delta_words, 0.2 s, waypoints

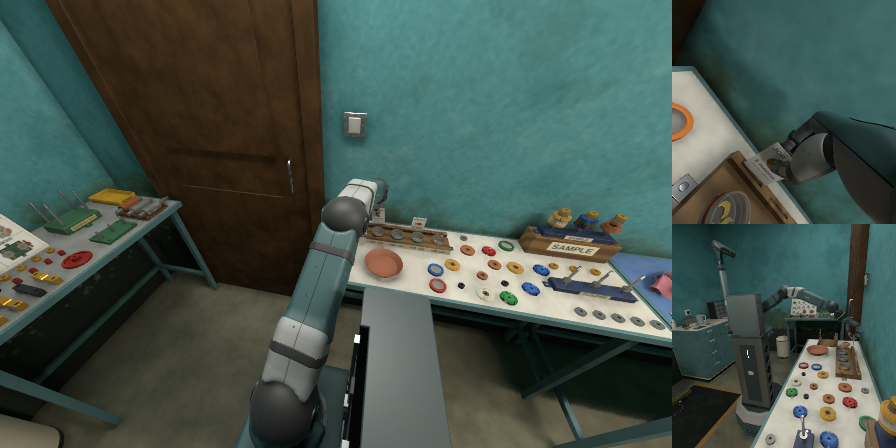R 188 596 813, 22 97 6, 12 -9 99, 0, tips 16 40 123, 21 52 125, 4 51 125. Base. Head -79 39. Camera 1497, 0 63 77, 100 0 0

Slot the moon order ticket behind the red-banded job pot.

R down 7 away 1 tipaway 0t501508497i500495498m499497499 B500500500 E500500
